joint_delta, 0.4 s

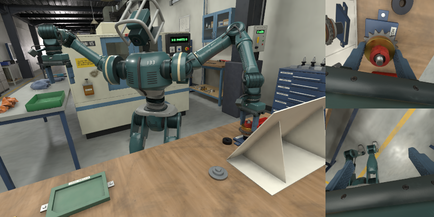R joints -17 132 36 106 -49 89 -145, 382 -291 323, 0 0 -100, 0 -100 0, 110. L joints 20 127 -60 115 -66 48 116, 219 552 85, -1 2 -100, -81 -59 0, 57. Torso joints 405. Base. Camera 992 395 456, -89 -29 -36, -29 96 -6

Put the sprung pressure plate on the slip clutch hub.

L499496499496502501499515 B500500500
